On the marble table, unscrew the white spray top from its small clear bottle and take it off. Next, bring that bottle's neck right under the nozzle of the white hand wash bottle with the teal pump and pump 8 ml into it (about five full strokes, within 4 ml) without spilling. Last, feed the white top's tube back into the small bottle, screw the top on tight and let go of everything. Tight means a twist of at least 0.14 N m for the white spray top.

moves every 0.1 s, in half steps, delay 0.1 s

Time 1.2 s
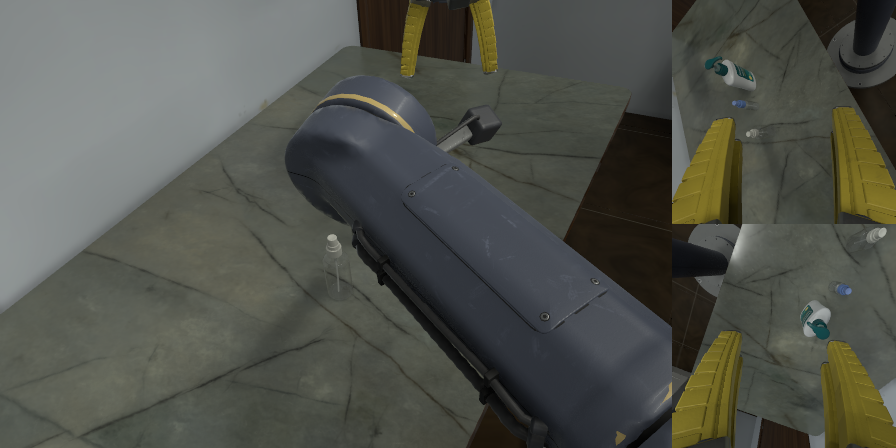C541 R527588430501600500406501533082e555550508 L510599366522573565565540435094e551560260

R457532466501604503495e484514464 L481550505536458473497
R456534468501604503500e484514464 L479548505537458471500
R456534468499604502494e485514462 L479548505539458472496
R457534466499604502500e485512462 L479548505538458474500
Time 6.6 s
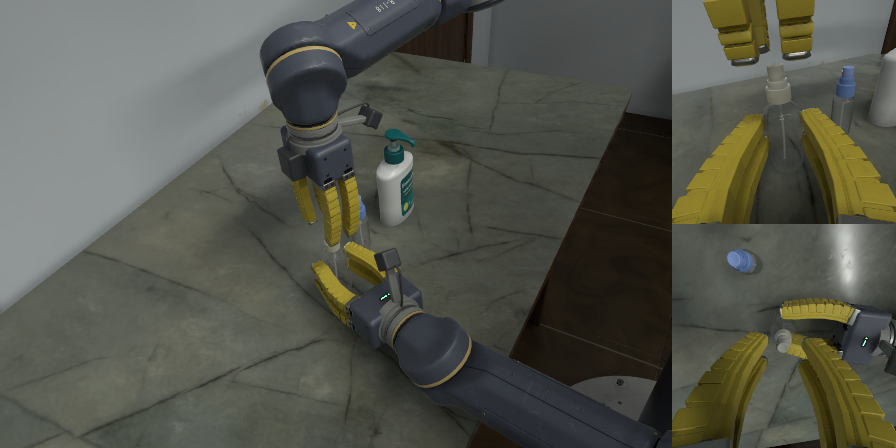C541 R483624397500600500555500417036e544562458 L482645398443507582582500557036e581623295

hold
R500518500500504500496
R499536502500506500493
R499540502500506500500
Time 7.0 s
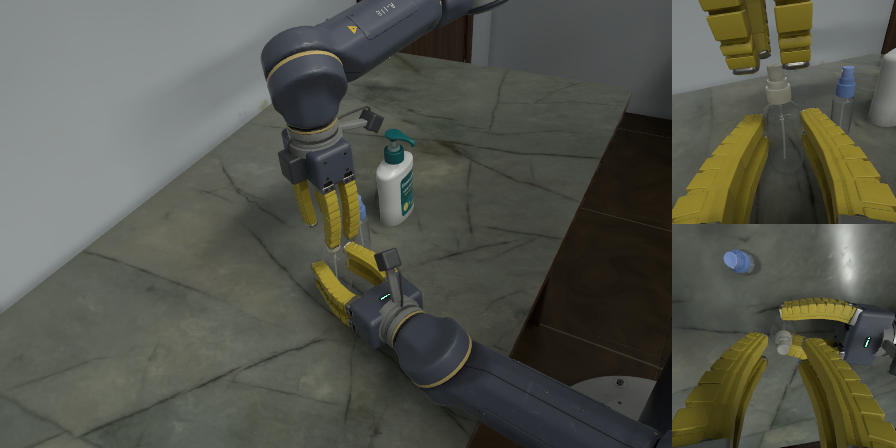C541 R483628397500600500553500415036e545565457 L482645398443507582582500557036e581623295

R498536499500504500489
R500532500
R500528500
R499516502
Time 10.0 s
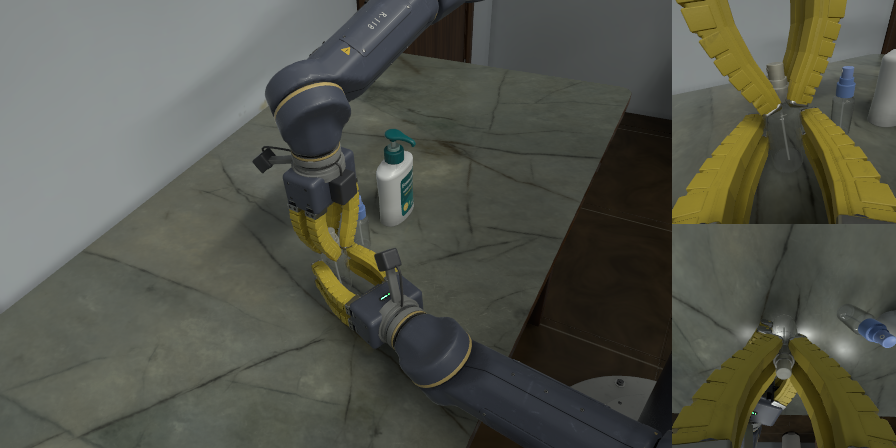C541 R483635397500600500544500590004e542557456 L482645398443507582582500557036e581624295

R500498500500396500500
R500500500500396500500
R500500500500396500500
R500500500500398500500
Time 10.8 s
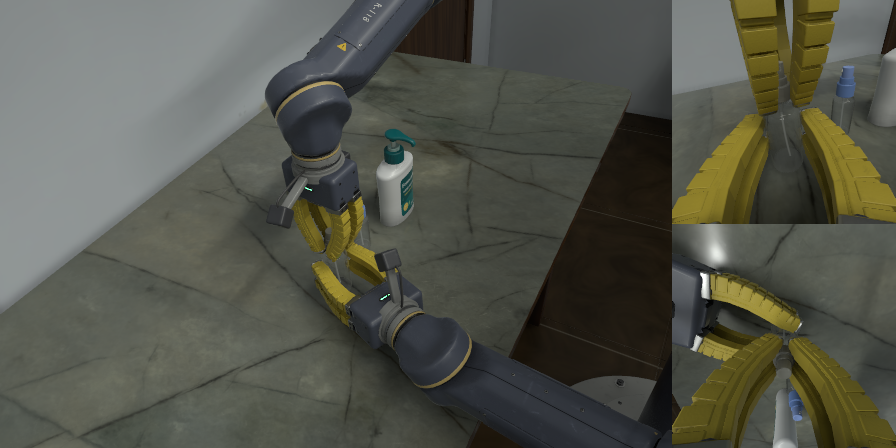C541 R483635397500600500411500545004e541550456 L482645398443506582582500557036e581624295

R500500500500398500500
R500500500500396500500e500496500 L500500500498500499500
R500500500500396500500
R500500500500396500500
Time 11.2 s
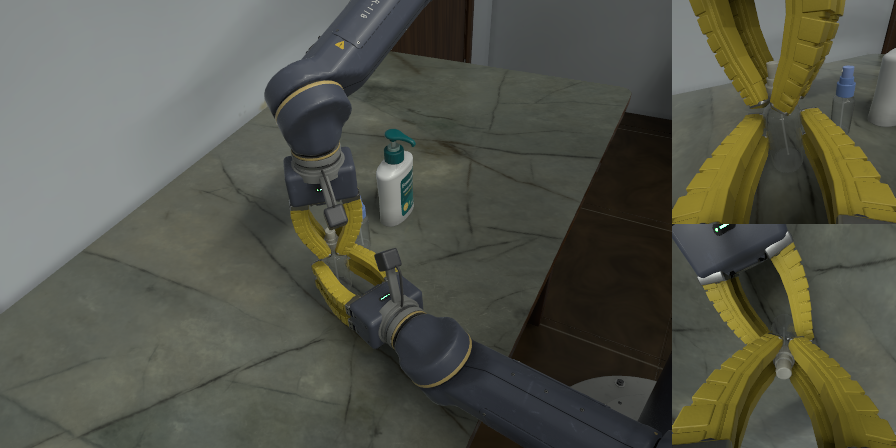C541 R483635397500600500405500469004e541548455 L482645398443507582582500557036e580623294

R500500500500396500500
R500500500500396500500
R500500500500400500500
R500500500500412500500
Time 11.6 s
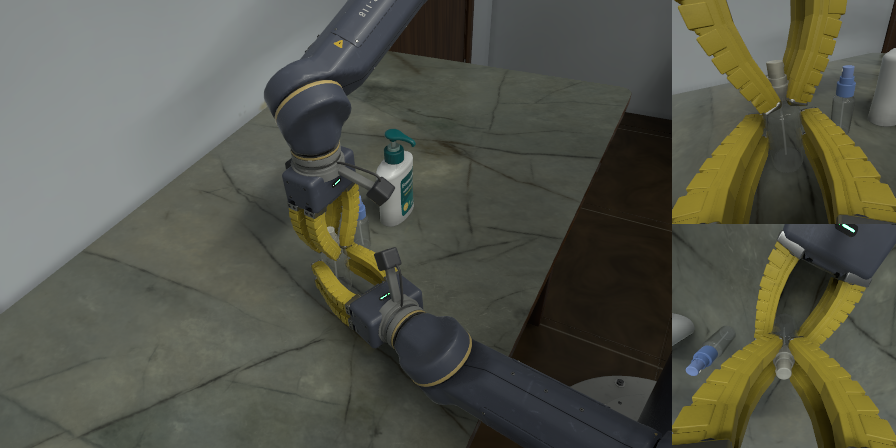C541 R483635397500600500455500411004e540546454 L482645398443507582582500557036e580623294

R500500500500432500500
R500500500500460500500
hold
hold
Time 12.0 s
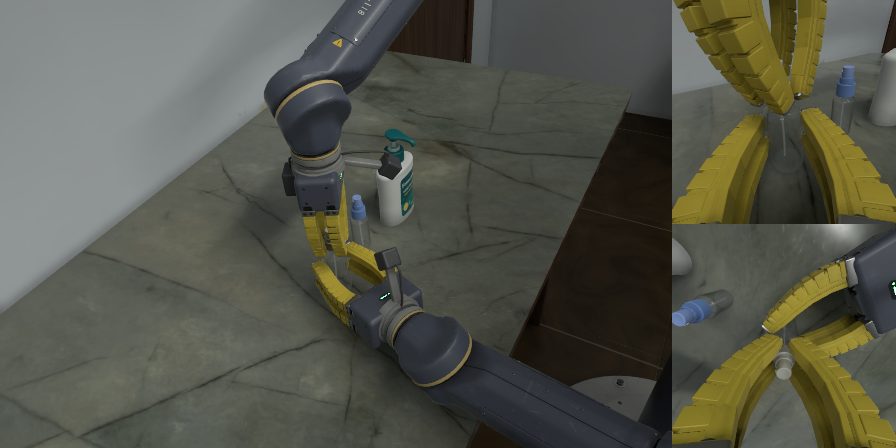C541 R483635397500600500495500400004e540545454 L482645398443507582582500557036e580623294

hold
R500500500500500500513
hold
hold
hold
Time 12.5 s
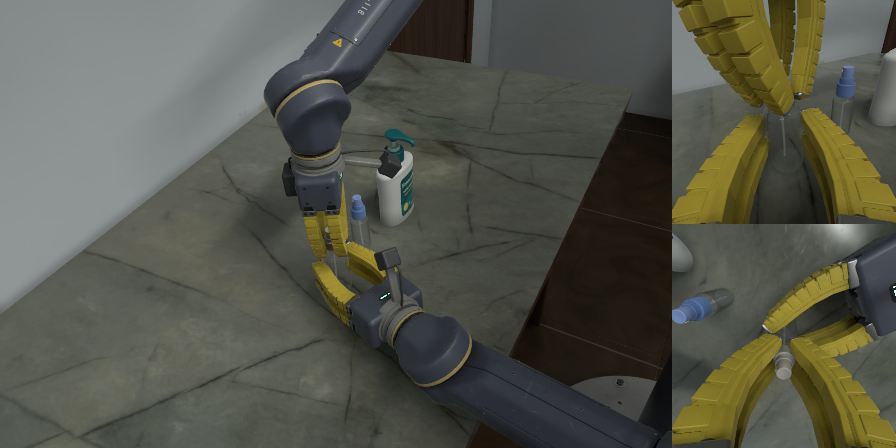C541 R483635397500600500495500400019e540545454 L482645398443507582582500557036e580623294

hold
hold
R500500500500522500500
R500500500500564500500
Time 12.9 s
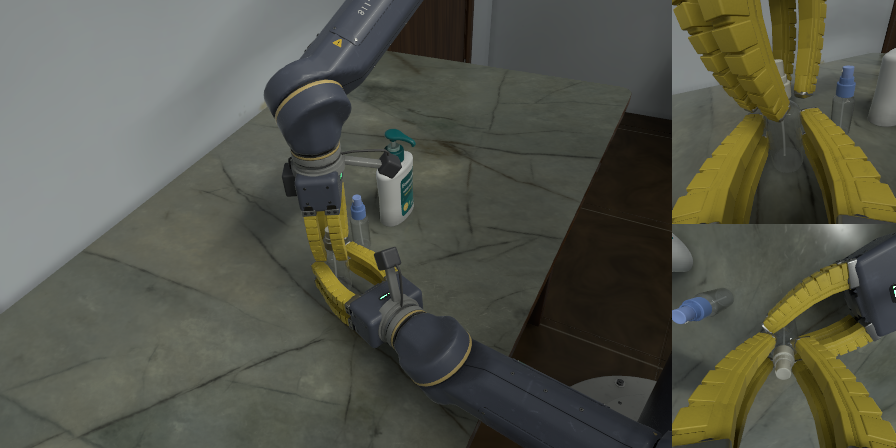C541 R483635397500600500488500401020e540545454 L482645398443507582582500557036e580623294

R500500500500592500500
R500500500500600500500
R500500500502602501500
R500500500502602501500e502514507
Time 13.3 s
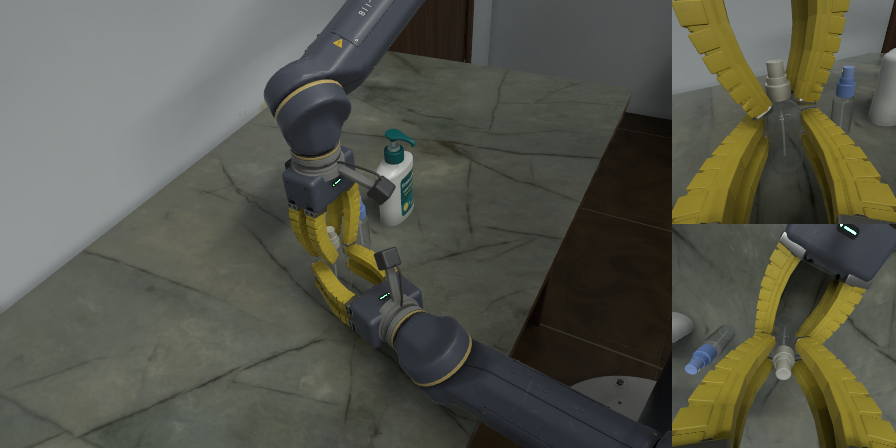C541 R483635397500600500425500434020e540546454 L482645398443507582582500557036e580623294

R500500500500600500500
R501502503500600500500
R500500500499602502500
R501500498499602502500
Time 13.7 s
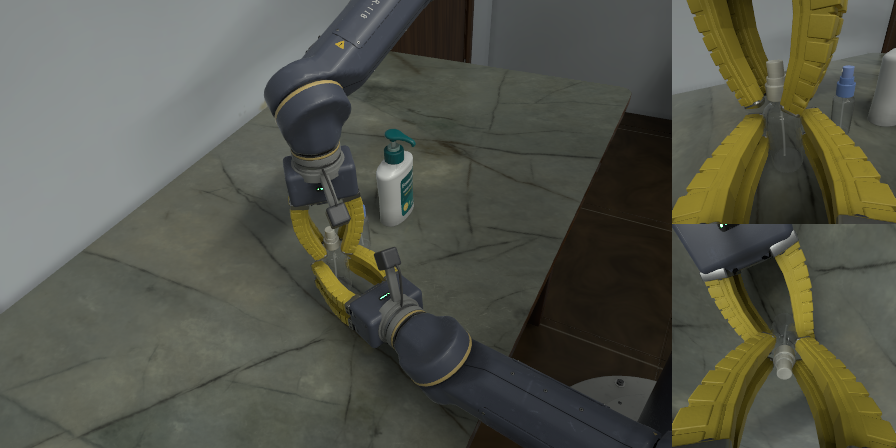C541 R483635397500600500400500504020e541549456 L482645398443507582582500557036e580623294

R500500500500602500500
R500500500501600498500
R500500500500602500500
R500500500500602500500
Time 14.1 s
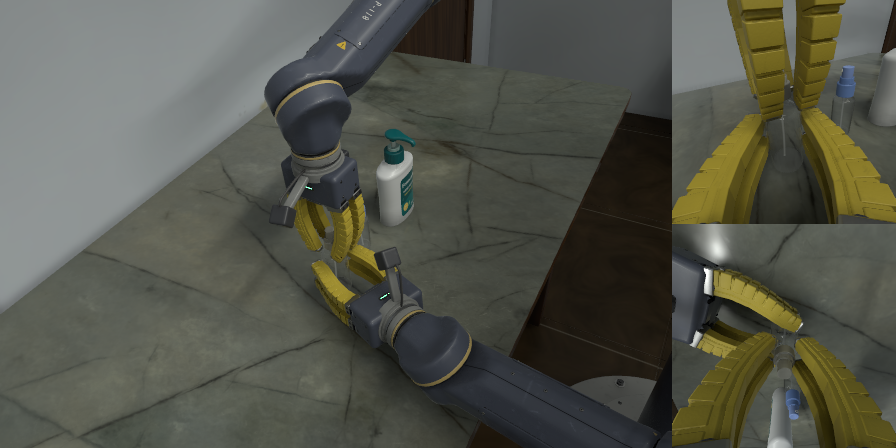C541 R483635397500600500431500572020e541551456 L482645398443507582582500557036e580623294

R500500500500602500500
R500500500500600500500e503520503
R500502500502600501500
R499502502502602501500
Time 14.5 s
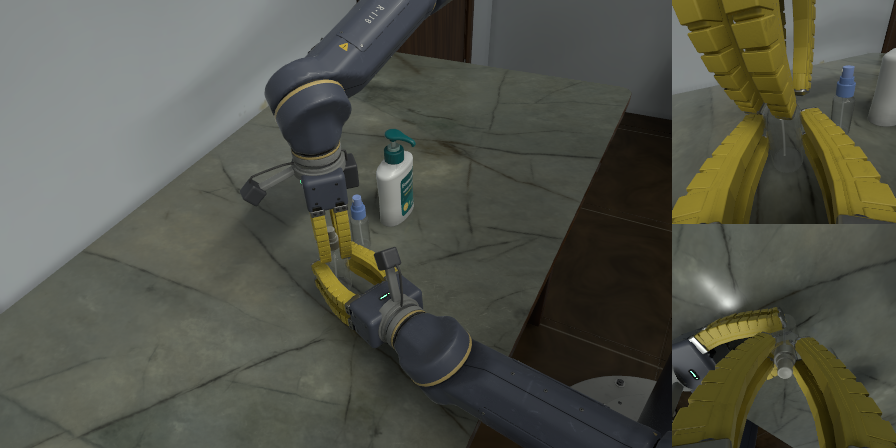C541 R483635397500600500500500600020e542555456 L482645398443507582582500557036e580623294

R500500500500602500500
R500500500500600500500
R500500500500600500500
R501500498500602500500
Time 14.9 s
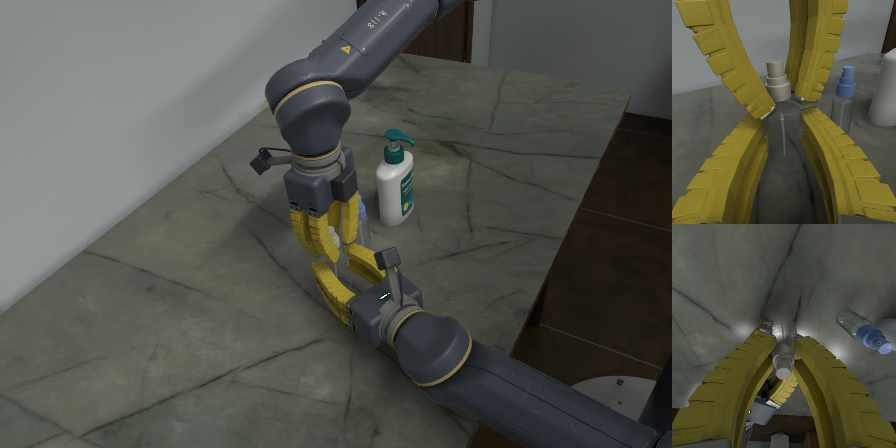C541 R483634397500600500569500572020e543558457 L482645398443507582582500557036e580623294

R500500500500602500500
R500500500502602501500
R500500500502602501500e507524498
R500500500500600500500
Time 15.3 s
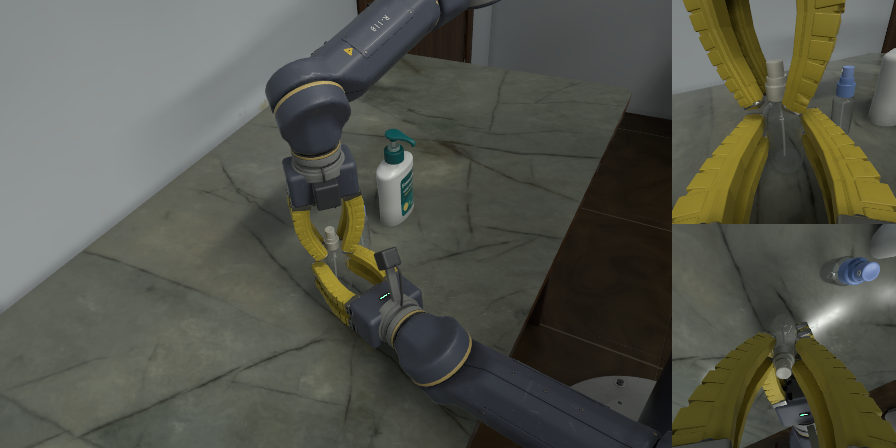C541 R483634397500600500600500504020e544562457 L482645398443507582582500557036e580623294

R500502500500578500500
R500500500500538500500
hold
hold
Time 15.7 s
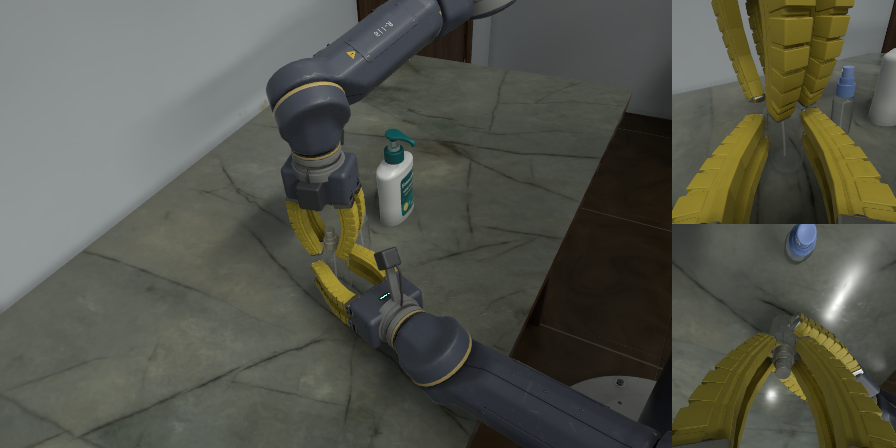C541 R483635397500600500595500468020e544564457 L482645398443507582582500557036e580623294

R500500500500498500480
hold
hold
hold
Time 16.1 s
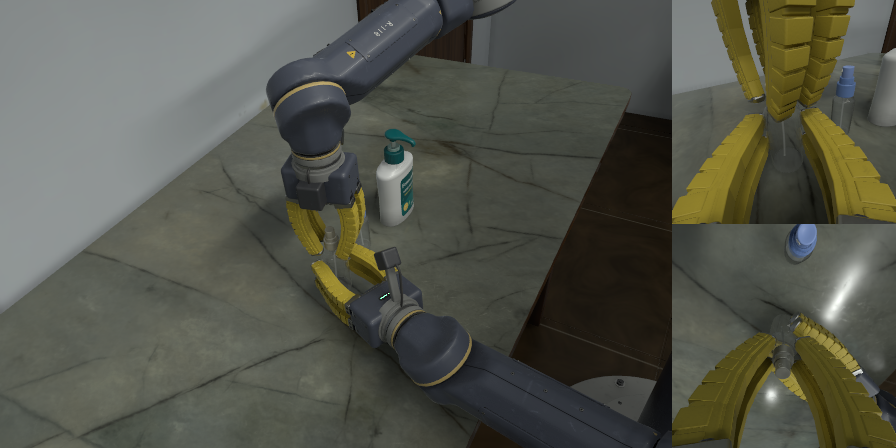C541 R483635397500600500595500469020e544564457 L482645398443507582582500557036e580623294

hold
hold
R500500500
hold
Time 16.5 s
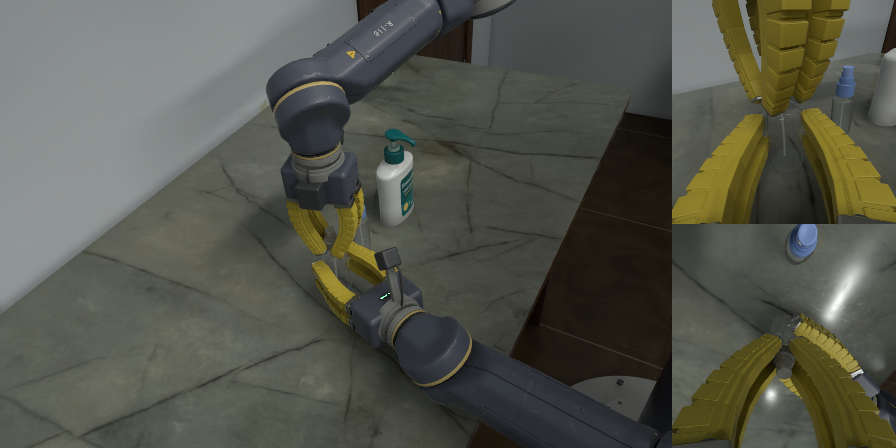C541 R483634397500600500595500469005e544564457 L482645398443507582582500557036e580623294

R500500500500486500500
R500500500500460500500
R500500500500432500500
R500500500500410500500
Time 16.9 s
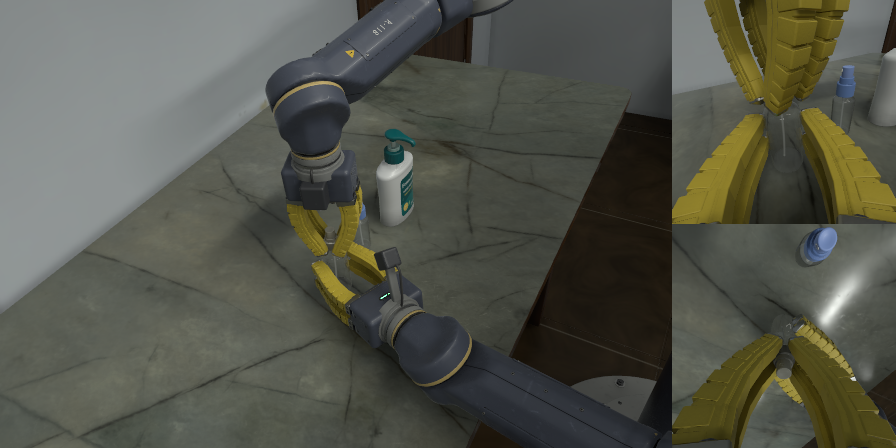C541 R483635397500600500600500497004e544563457 L482645398443507582582500557036e580623294

R500500500500400500500
R500500500500398500500
R500500500500396500500
R500498500500396500500
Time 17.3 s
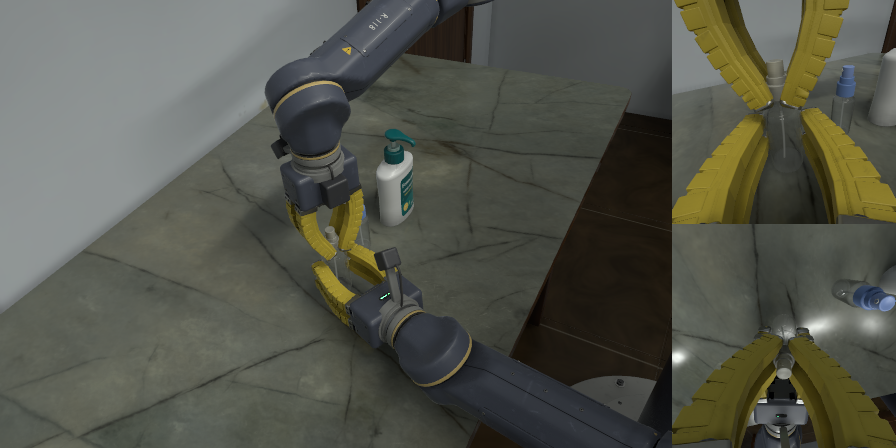C541 R483634397500600500574500567004e543558457 L482645398443507582582500557036e580623294

R500500500500396500500
R500500500500396500500
R500500500500396500500
R500500500500396500500
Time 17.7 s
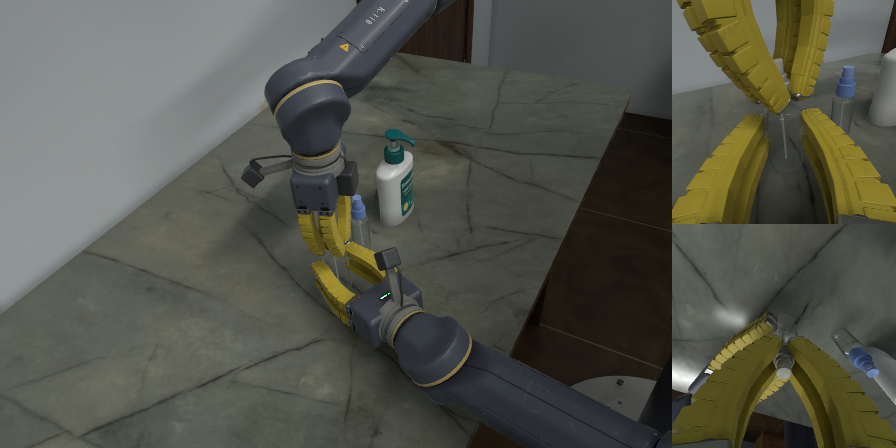C541 R483634397500600500505500600004e542554456 L482645398443507582582500557036e580623294

R500500500500396500500e498492499
R500500500500396500500
R500500500500396500500
R500498500500396500500
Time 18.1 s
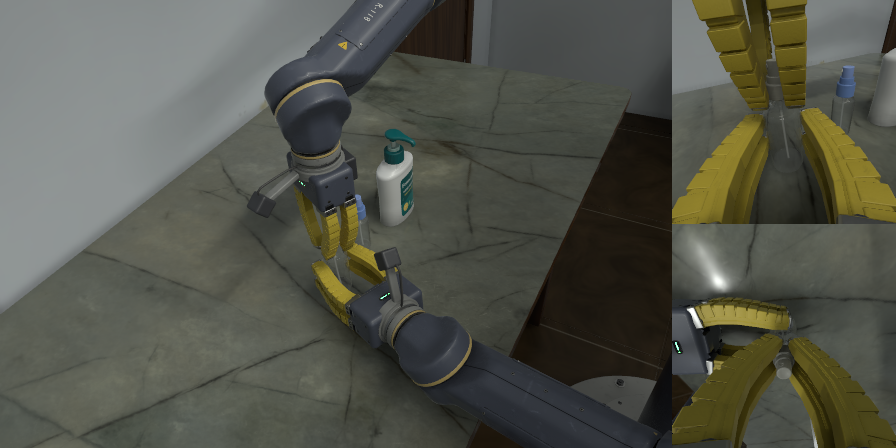C541 R483634397500600500433500574004e541552456 L482645398443507582582500557036e580623295

R500498500500398500500
R500500500500398500500
R500500500500396500500
R500500500500396500500
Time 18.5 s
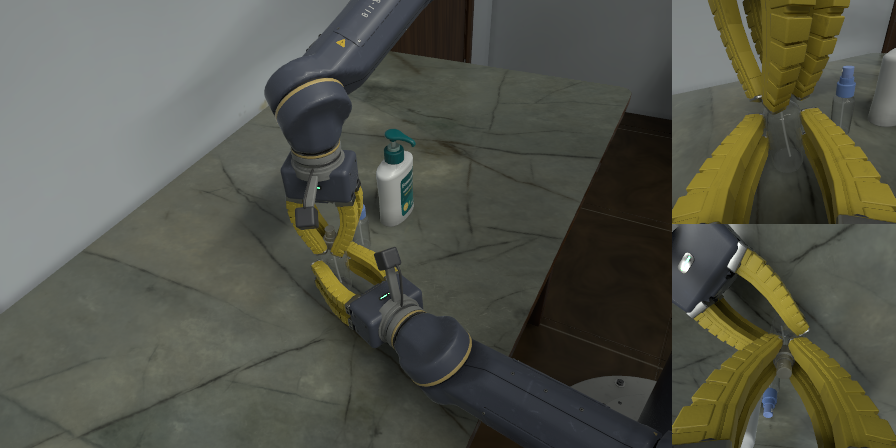C541 R483634397500600500400500506004e541549456 L482645398443507582582500557036e580623294

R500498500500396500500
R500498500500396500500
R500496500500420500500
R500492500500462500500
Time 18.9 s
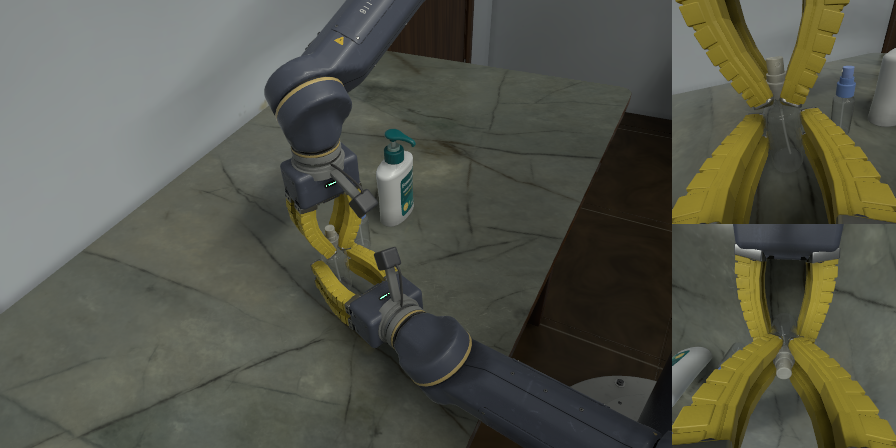C541 R483634397500600500421500439004e540546455 L482645398443507582582500557036e580623294

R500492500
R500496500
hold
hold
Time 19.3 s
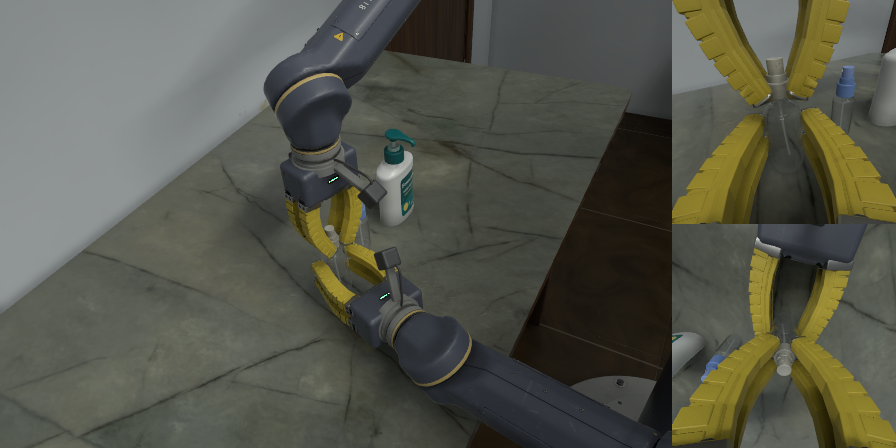C541 R483633397500600500423500436011e540545455 L482645398443507582582500557036e580623294

hold
hold
hold
hold
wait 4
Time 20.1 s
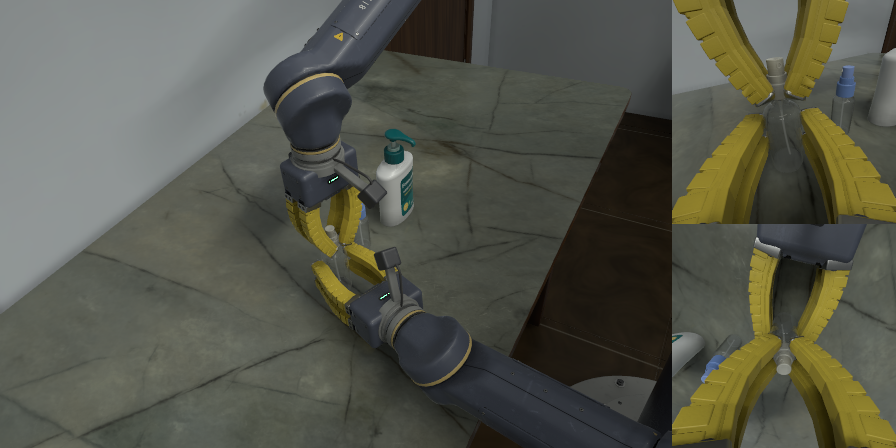C541 R483633397500600500423500436006e540545455 L482645398443507582582500557036e580623294

R500502500500500500513
R500506500
R500508500
R500508500
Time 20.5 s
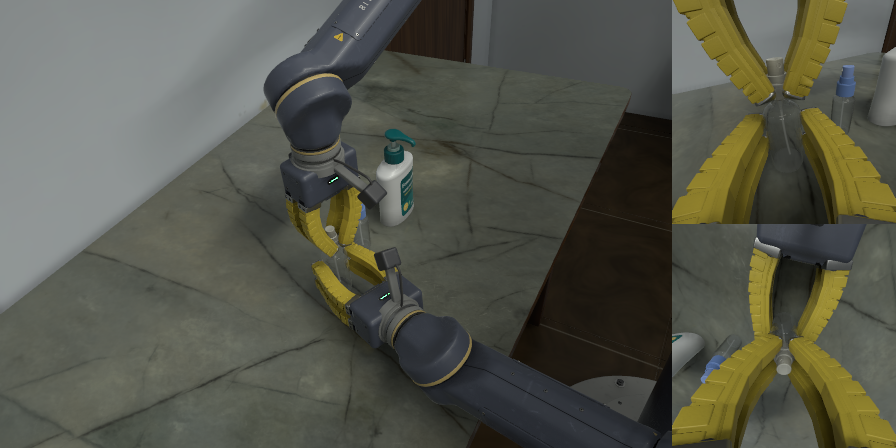C541 R483633397500600500423500436005e540545455 L482645398443508582582500557036e580623294

R500508500500500500495
hold
hold
R500500500
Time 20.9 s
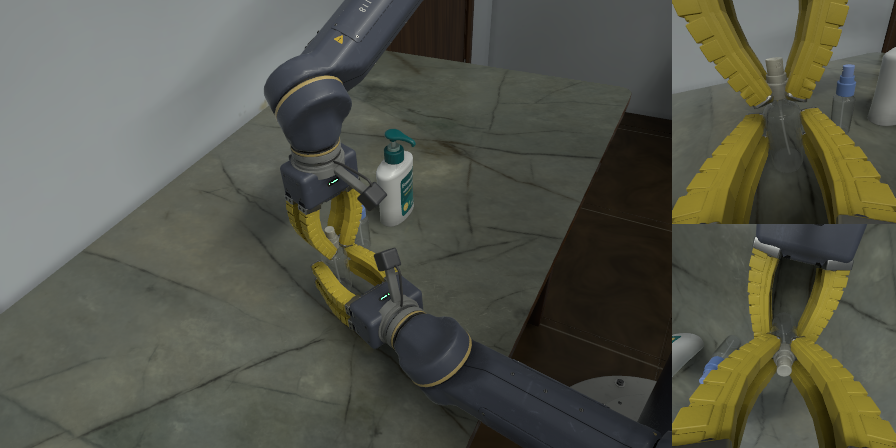C541 R483634397500600500423500436011e540546455 L482645398443507582582500557036e580623294

R500496500
R500492500
R500492500
R500494500
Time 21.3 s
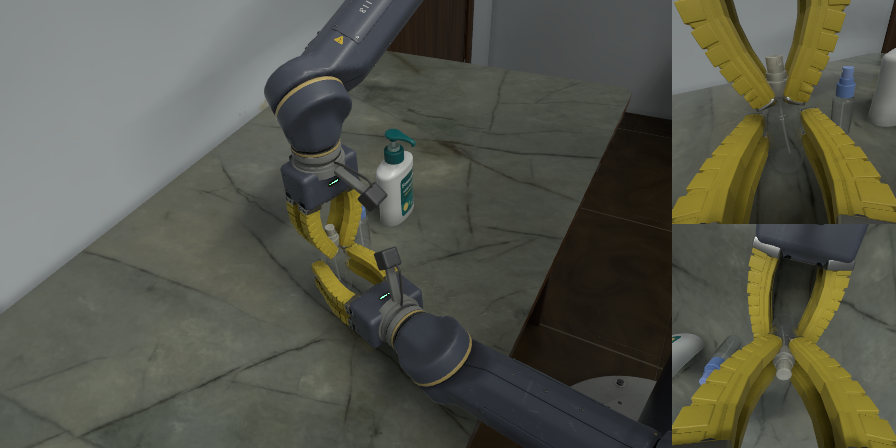C541 R483633397500600500423500436004e540545455 L482645398443507582582500557036e580623294

hold
hold
hold
R500474500
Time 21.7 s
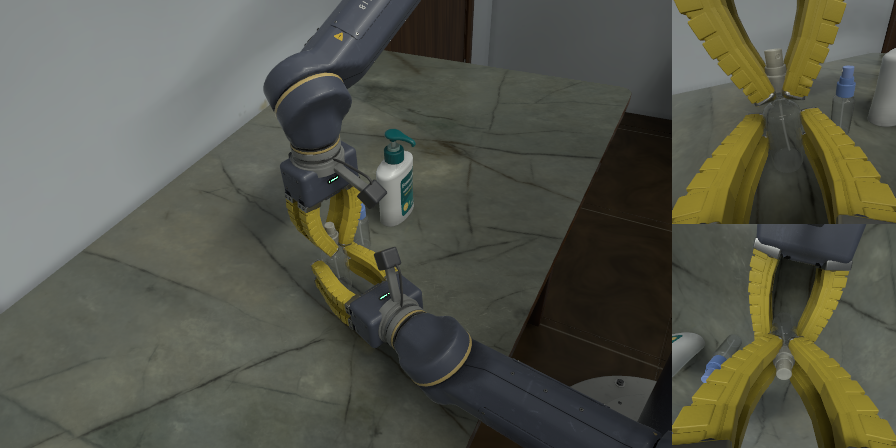C541 R483633397500600500423500436004e540545455 L482645398443507582582500557036e580623294

R500444500
R500416500e496448516
R500400500e497438518
R500386504498502499500e499428525
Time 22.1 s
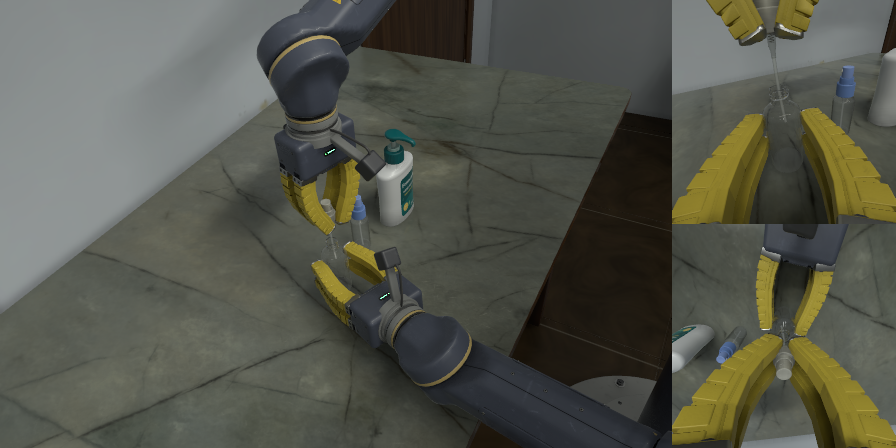C541 R483616397499600500423499436004e539534459 L482645398443507582582500557036e580623294

R507390509492506499500
R518428526476520501500
R529472543459534501500
R534496551450540502500
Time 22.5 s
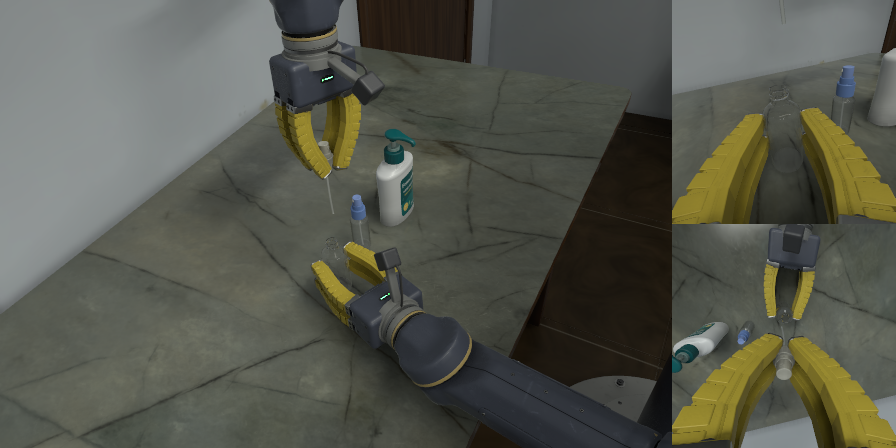C541 R486600402496599484415488449004e542528478 L482645398443507582582500557036e580623294

R535500550449540504500 L504500501
R535500550449540504500 L519496512497500497500
R534500551449540504500 L540490524494498493500
R533500553449542504500 L559486536492498488500
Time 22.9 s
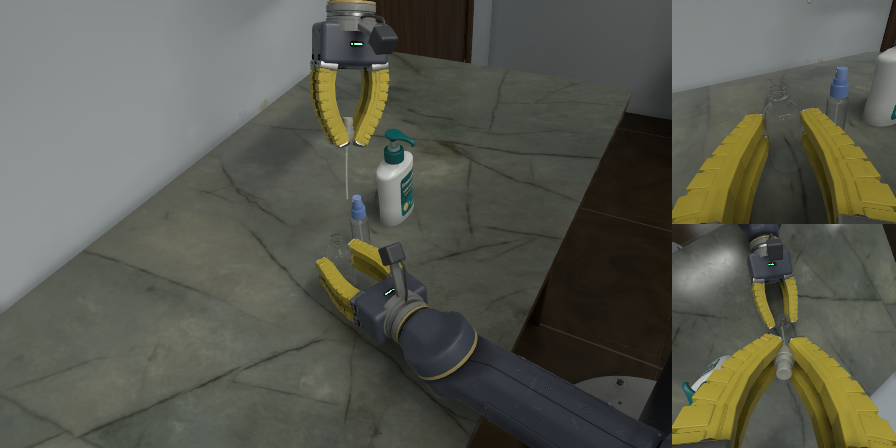C541 R494599413483586452405472484004e556544511 L487644400443511581582499558036e578620291

R536500552449542504500 L576484542490500486500
R534502551449540504500 L585482546487500482500e430432465
R534502551451540505500 L589484547486498482500e435444486
R533500553451540505500 L589486547486498482500e445462505
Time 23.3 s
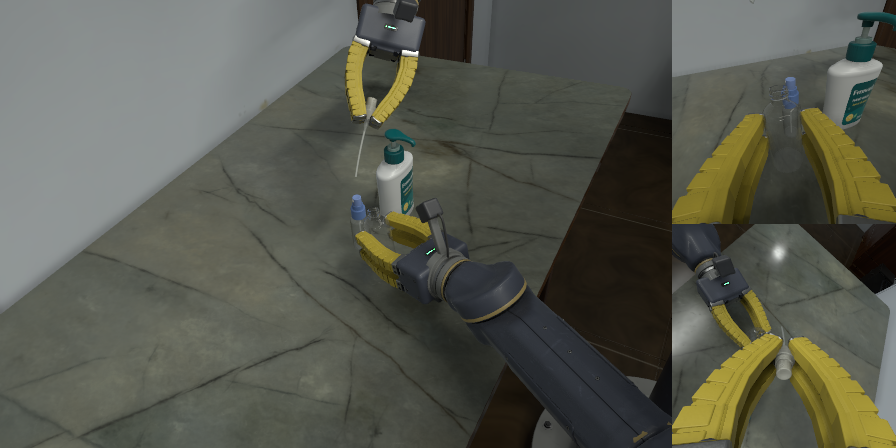C541 R501598424462564433408470524004e577563531 L505640410443525579580494559036e565608284

R533500553450540507500 L588484549487498482500
R532502551453538506500 L583484547487500482500
R530502546455536504500 L577484545489500483500
R527502542457534505500e607588507 L558486544490498486500
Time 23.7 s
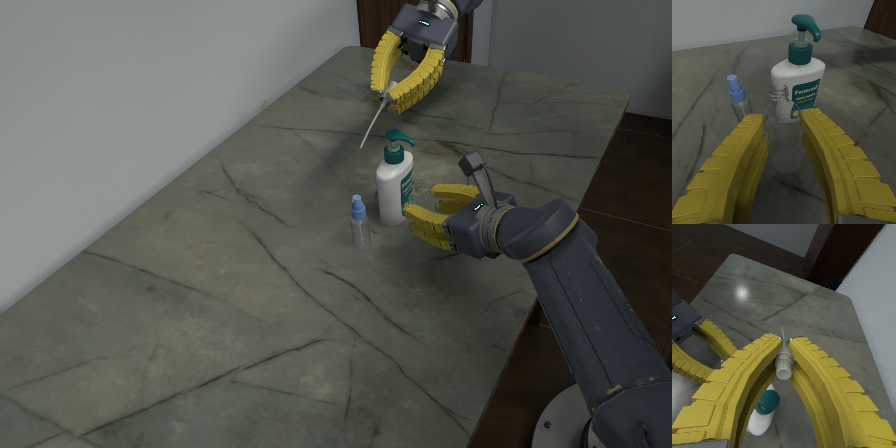C541 R508597435440538429420481557004e602582540 L523637420447539575579489561036e559606289

R527502542459534506500e604584497 L535488548492498488500
R522508538462532505500e598588480 L514490546493500491500
R502530518471526504500e575602449 L493496536
R482552497480518503500e548606426 L478498524
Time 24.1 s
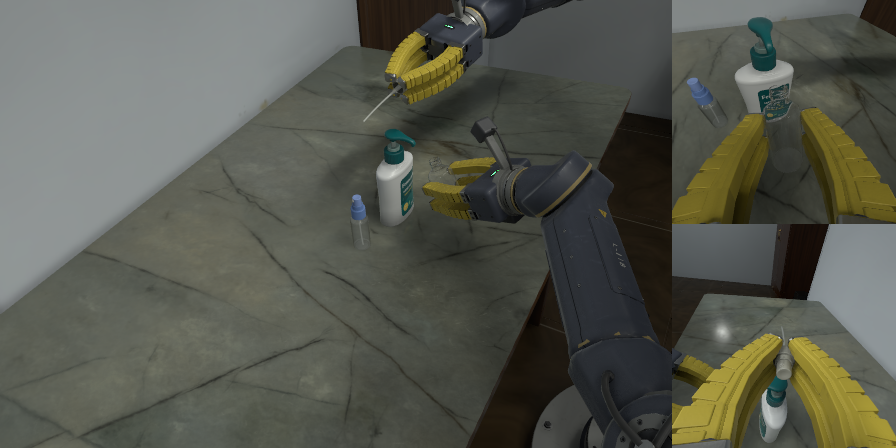C541 R512599442425518437435496576004e621600536 L527635429449546573577488562036e554607300

R475554488489510502500e522580431 L482500513
R480540486 L492500503
R489522489
hold
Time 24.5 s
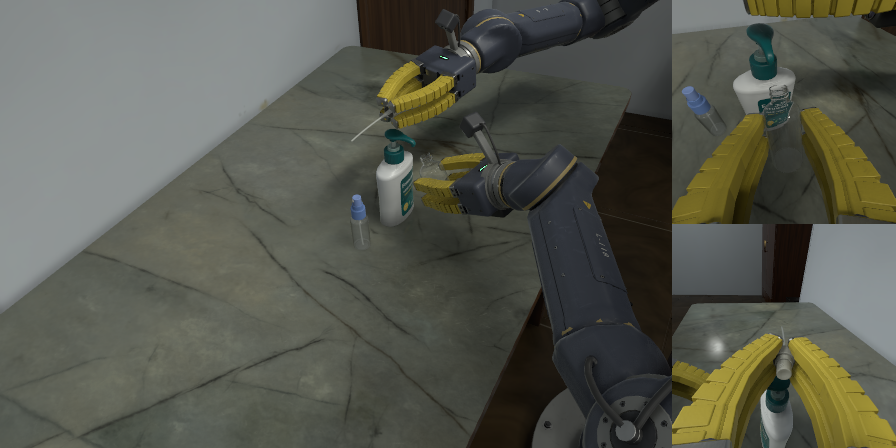C541 R507607440422514439438500579004e623611526 L525635430449546573577487562036e552607301

hold
hold
R500506500 L492500505
R500512500 L482502513
R500516500 L479502516
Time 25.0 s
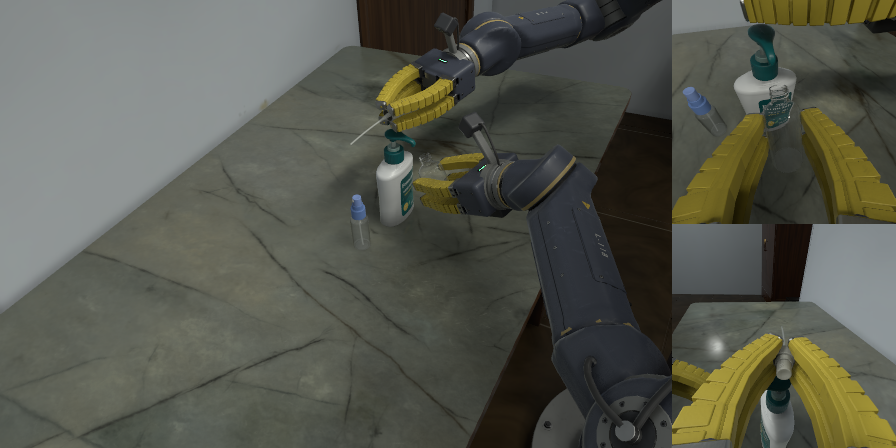C541 R507608440422514439439500579004e623611526 L524635431449546573577487562036e551606302

R500516500 L482502513
R500518500 L489500506
R500520500 L495500502
R502528501
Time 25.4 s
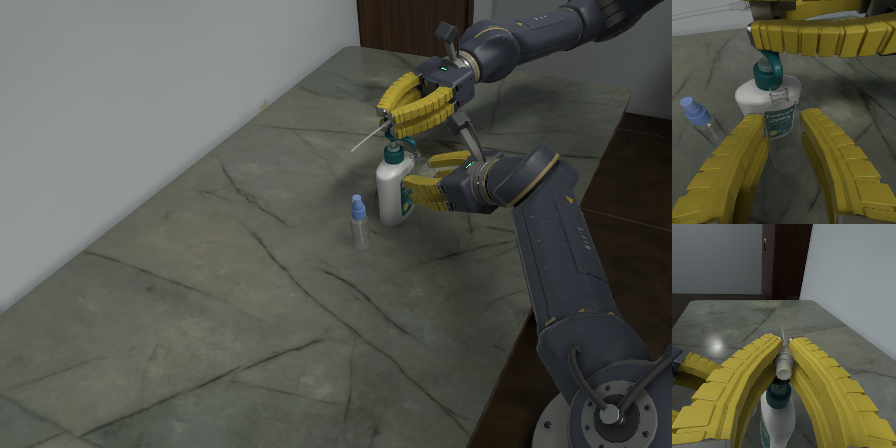C541 R507611440422513439438499579004e624611526 L521635433449546573577487562036e550606304

R502534501
R502536501
R502538501
R502536501
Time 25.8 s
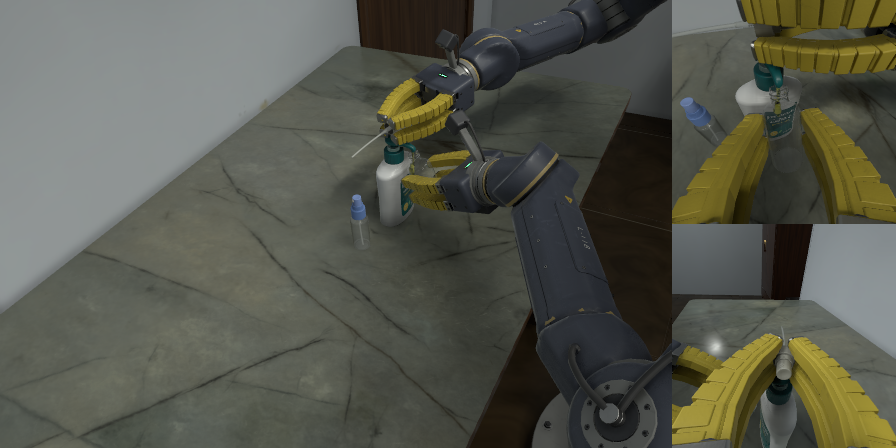C541 R507614440422512439438499579004e624612525 L521635433449546573577487562036e550606304

R502538501
hold
hold
hold
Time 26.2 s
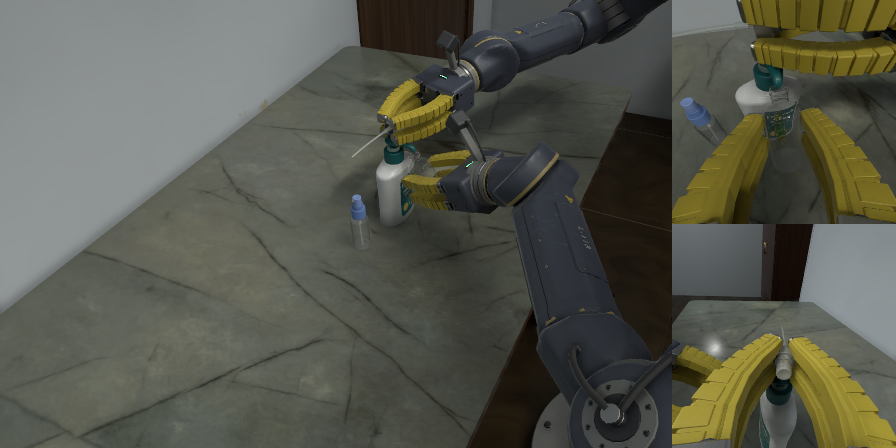C541 R507614440422511439438498579004e624612525 L521635433449546573577487562036e550606304

hold
L497502501
hold
L497502501
